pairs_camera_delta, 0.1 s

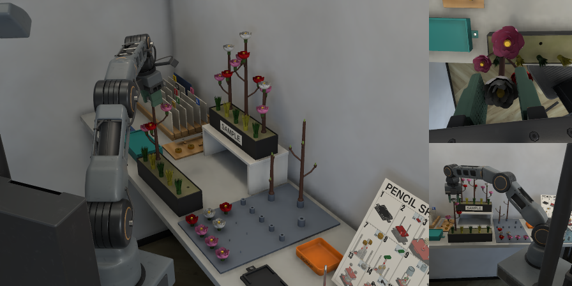R -199 -141 1789, 16 80 57, 65 34 -67, 36. Camera 1816, -3 -88 -48

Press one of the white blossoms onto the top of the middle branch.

position x=+0 y=-2 z=-1 rotation rx=+0.1 ry=+0.0 rz=+0.0 grip=+12
